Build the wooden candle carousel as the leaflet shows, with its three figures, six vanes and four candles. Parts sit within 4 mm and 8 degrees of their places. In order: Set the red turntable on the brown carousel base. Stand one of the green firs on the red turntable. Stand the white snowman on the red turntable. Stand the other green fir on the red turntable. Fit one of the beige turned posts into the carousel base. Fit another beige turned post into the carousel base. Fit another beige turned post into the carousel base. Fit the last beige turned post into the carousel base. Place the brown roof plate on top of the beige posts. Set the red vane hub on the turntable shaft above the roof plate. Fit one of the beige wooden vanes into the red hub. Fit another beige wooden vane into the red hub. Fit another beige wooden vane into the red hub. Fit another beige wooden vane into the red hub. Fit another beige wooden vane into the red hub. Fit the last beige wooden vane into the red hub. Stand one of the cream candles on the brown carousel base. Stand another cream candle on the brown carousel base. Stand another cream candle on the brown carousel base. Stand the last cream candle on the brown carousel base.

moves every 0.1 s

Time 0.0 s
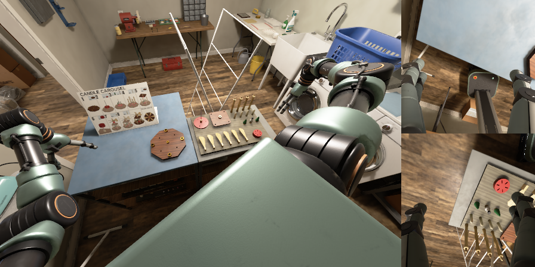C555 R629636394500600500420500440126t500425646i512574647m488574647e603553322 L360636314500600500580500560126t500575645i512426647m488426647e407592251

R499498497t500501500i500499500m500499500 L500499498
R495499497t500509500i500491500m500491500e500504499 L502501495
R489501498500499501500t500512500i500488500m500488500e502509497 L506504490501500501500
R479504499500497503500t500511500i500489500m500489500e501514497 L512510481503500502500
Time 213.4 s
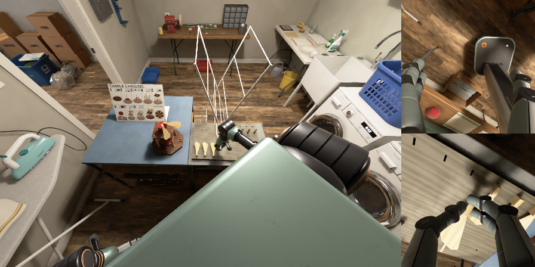C555 R533695359500600510411504454001t500489646i512506646m488509647e577619290 L421667226496600498581504558126t500575645i512426647m488426647e467618162

R489477530514501501500
R490479527513501501500
R493485518509500501500
R496490510505500501500
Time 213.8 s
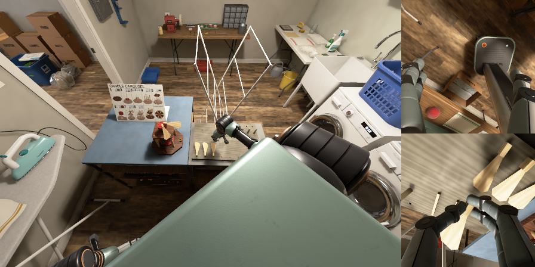C555 R529687371499596527411511456001t500489646i512506646m488509647e577618292 L421667226496600498581504558126t500575645i512426647m488426647e467618162

R498495505503500500500
Rt500506497i500499500
hold
hold
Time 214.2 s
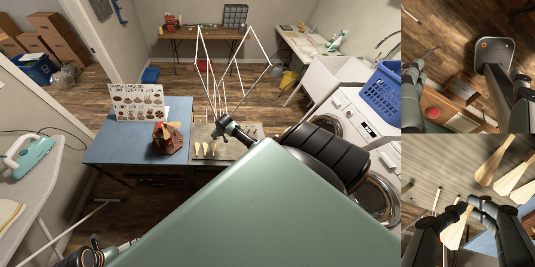C555 R529686373499596529411512457001t500490645i512507646m488509648e576619293 L421667226496600498581504558126t500575645i512426647m488426647e467618162

hold
B500500501
B500500509
B500500525
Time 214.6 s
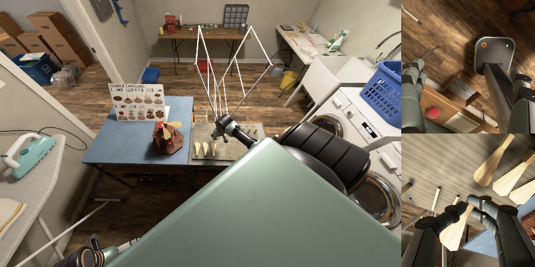C555 R529686373499596529411512457001t500490645i512507646m488509648e576619292 L421667226496600498581504558126t500575645i512426647m488426647e467618162

B500500542
B500500555
B500501562
B499501564
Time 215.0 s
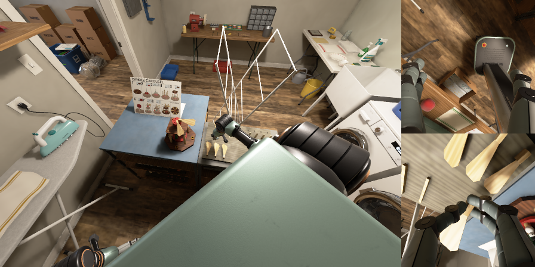C555 R529686373499596529411512457001t500490645i512507646m488509648e576619292 L421667226496600498581504558126t500575645i512426647m488426647e467618162

B499501563
B500500553
B500500539
B500500523
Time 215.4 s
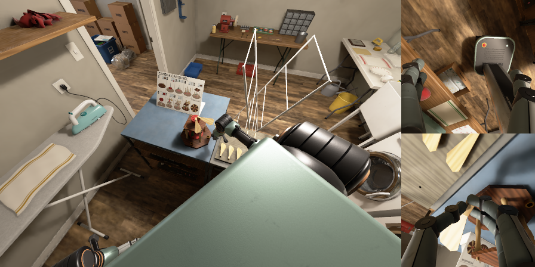C555 R529686373499596529411512457001t500490645i512507646m488509648e577619293 L421667226497600498581504558126t500575645i512426647m488426647e467618162

hold
hold
hold
hold
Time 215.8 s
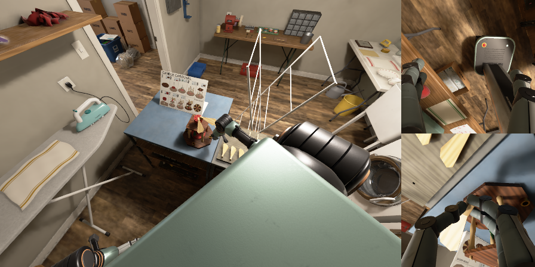C555 R529686373499596529411512457001t500490645i512507646m488509648e576619292 L421667226496600498581504558126t500575645i512426647m488426647e467618162

hold
R503493500
R507485501500501499500m500491496
R513473503501503497500
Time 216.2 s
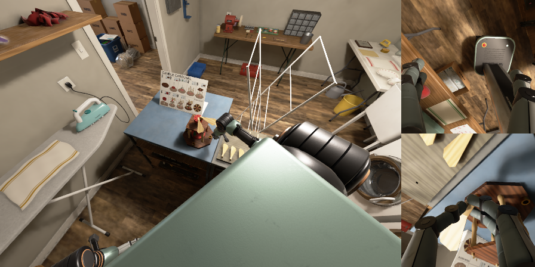C555 R530683373499596529411513457001t500490645i512507646m488509647e579617294 L421667226496600498581504558126t500575645i512426647m488426647e467618162

R518463505501505496500
R518454510502508496500
R513452516502510496500t500507497m500491496
R504454523502514498500t500508497i500498499m500490496
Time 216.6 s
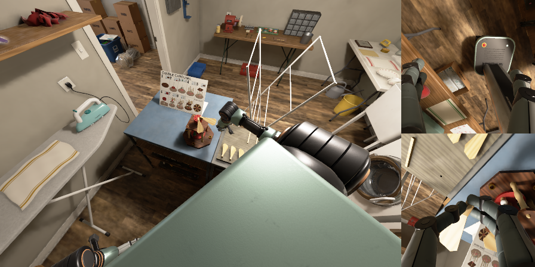C555 R537665378508595531407519467001t500489645i512506646m488509647e587608302 L421667226496600498581504558126t500575645i512426647m488426647e467619162

R496458528502517501500i500497499
R487467530502518505500
R479474529502518507500
R473482525500516509500t500507497i500499499
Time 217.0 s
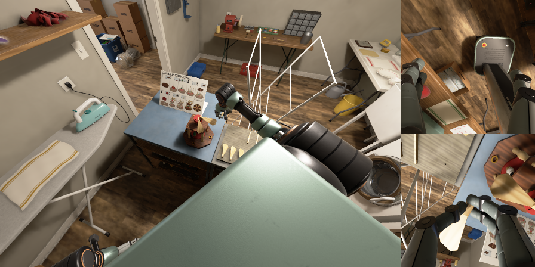C555 R533650390511594531401513493001t500490645i512506646m488509647e577608312 L421667226496600498581504558126t500575645i512426647m488426647e467618162

R468488521499515510500t500506498i500500499m500491496
R464494515497515510500
R460499509495514510500
R458502505493514510500i500499500
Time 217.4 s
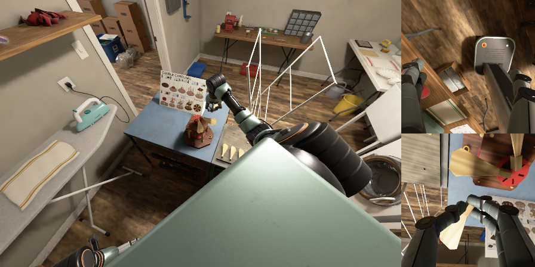C555 R517648398502597525401498515001t500490646i512507645m488509647e558610319 L421667226496600498581504558126t500575645i512426647m488426647e467618162

R460505500491513509500
R467507498491512507500
R473509498492510505500
R485511498495506503500
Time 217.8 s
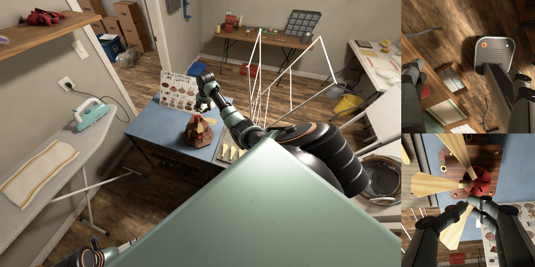C555 R502651398495599512406492534001t500490646i512507646m488509647e543609323 L421667226496600498581504558126t500575645i512426647m488426647e467618161

R495512499
R500508499
hold
hold
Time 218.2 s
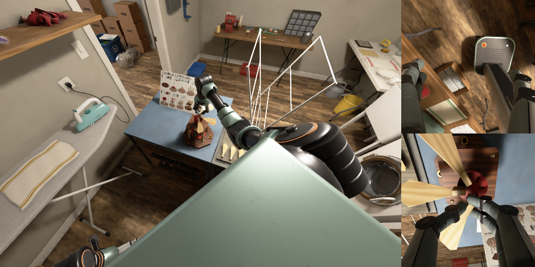C555 R501655398494599510407491536001t500490646i512507646m488509647e541609323 L421667226496600498581504558126t500575645i512426647m488426647e467618161

hold
R500500497501500500500
R500501496502500501500
hold
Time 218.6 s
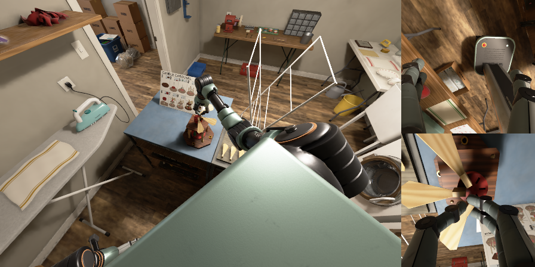C555 R501656398494599511407490535001t500490646i512507646m488509647e542610322 L421667226496600498581504558126t500575645i512426647m488426647e467618161

R501500498
hold
hold
hold
R500499499
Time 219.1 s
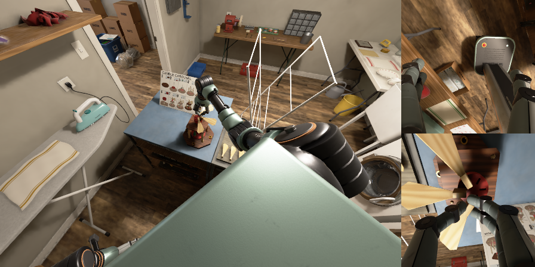C555 R501656397493599512407490535001t500490646i512507646m488509647e542610322 L421667226496600498581504558126t500575645i512426647m488426647e467618161

hold
R501500499
R501501499
R501501499
R500501499
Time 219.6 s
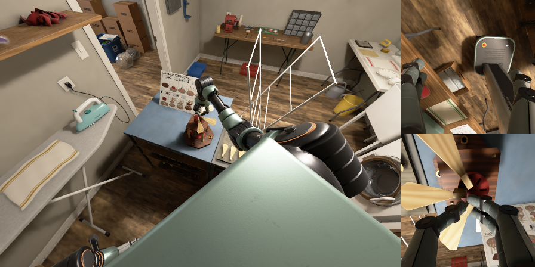C555 R501657398493599512407490535001t500490646i512507646m488509647e542610322 L421667226496600498581504558126t500575645i512426647m488426647e467618161

hold
R500500499
R500501499
hold
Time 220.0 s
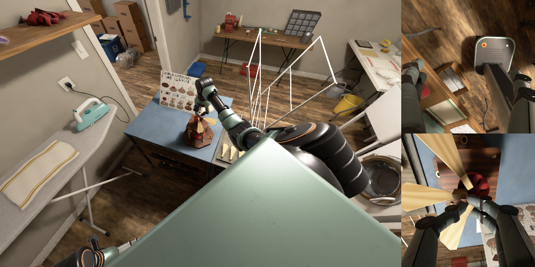C555 R501657398493599512407490535001t500490646i512507646m488509647e542610321 L421667226496600498581504558126t500575645i512426647m488426647e467618161

hold
hold
R500502499
R500505499
R500506499
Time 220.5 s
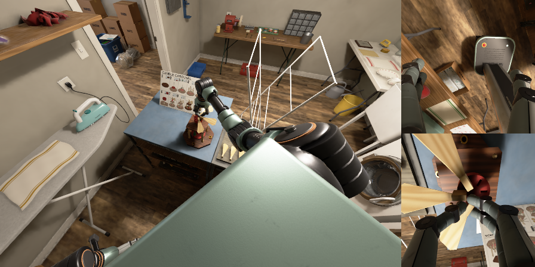C555 R501659398493599512407490535001t500490646i512507646m488509647e542610321 L421667226496600498581504558126t500575645i512426647m488426647e467618161

R500504499
R500502499
hold
Rt500508496i500499500m500490495
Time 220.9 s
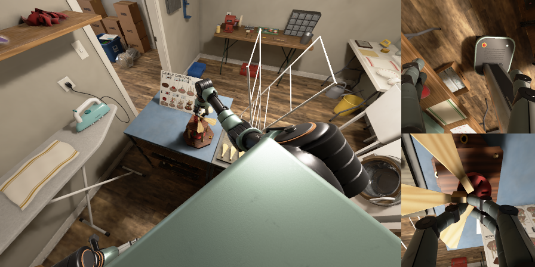C555 R500660398493599512407490535001t500490646i512507646m488509647e542611321 L421667226496600498581504558126t500575645i512426647m488426647e467618162

Rt500509496m500489495
Rt500507497m500491496
Rt500502500i500499500m500497499
Rt500499500i500501499m500501500
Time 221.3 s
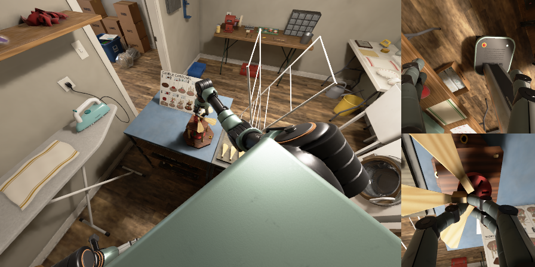C555 R500660398493599512407490535002t500490646i512507646m488510647e542611321 L421667226496600498581504558126t500575645i512426647m488426647e467618162

Rt500497500i500502500m500502500
Rt500496500i500504500m500503500
Rt500496500i500504500m500503500
Ri500503500
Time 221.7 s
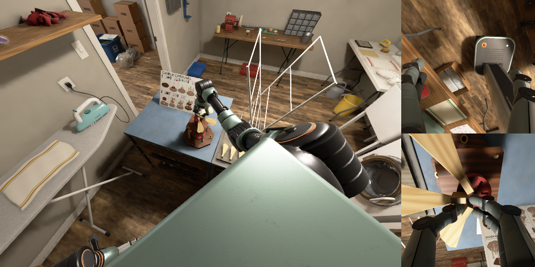C555 R500661398493599512407490535009t500485646i512510646m488513647e542611321 L421667226496600498581504558126t500575645i512426647m488426647e467618161

Rt500499500i500503501
Rm500501499
R500492499m500500499
R500484499i500501500
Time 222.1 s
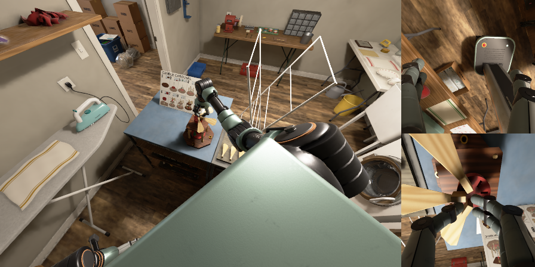C555 R500659398493599512407490535011t500485646i512512647m488514647e542610321 L421667226496600498581504558126t500575645i512426647m488426647e467618161

R501476498500499500500i500501500
R503472496
R510480489500496500500
R518494479499492500500
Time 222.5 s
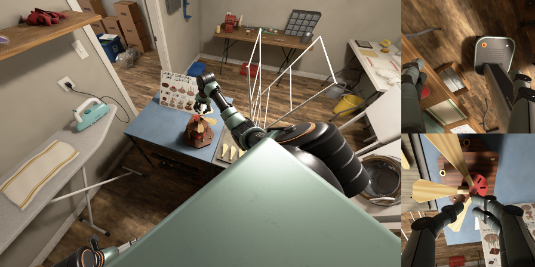C555 R503650395493599511406490531012t500485646i512513647m488513646e546610322 L421667226497600498581504558126t500575645i512426647m488426647e468618161

R528504470499489499500
R534510464498487499500t500499500i500502500m500502500
R535515461497487499500
R534517461497487498500m500501500
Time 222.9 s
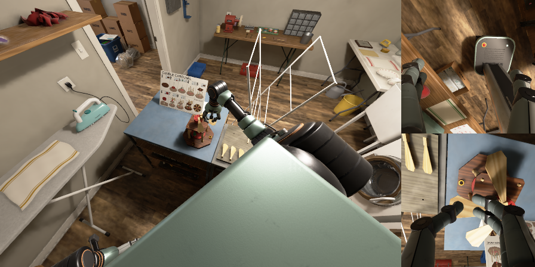C555 R517655379493599508401492513014t500484646i512514647m488515646e565612314 L421667226496600498581504558126t500575645i512426647m488426647e467618161

R532520464497488498500
R532524465497490497500
R532527468497492498500
R534529469496493498500
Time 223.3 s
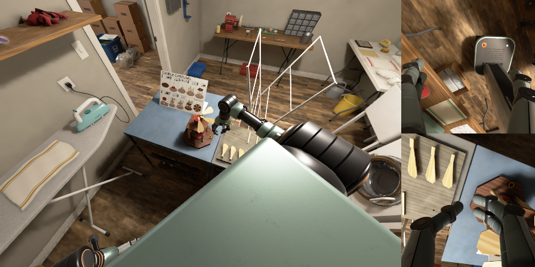C555 R531666365496600503400496499014t500484646i512515647m488515646e584608305 L421667226497600498581504558126t500575645i512426647m488426647e467618162

R534530471496494498500
R533530472497495498500
R534531472498496499500
R533530473498496499500
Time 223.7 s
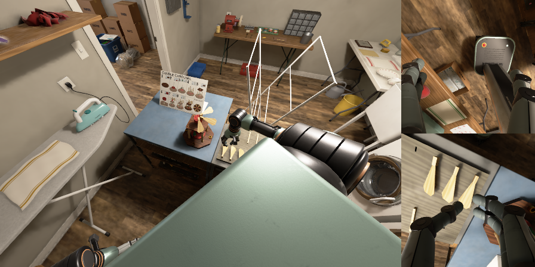C555 R546680353498600498400498492014t500484646i512515647m488515646e597601298 L421667226496600498581504558126t500575645i512426647m488426647e467618162

R534531472497496499500
R533529472498497500500
R532528473499498501500
R529525476499498501500
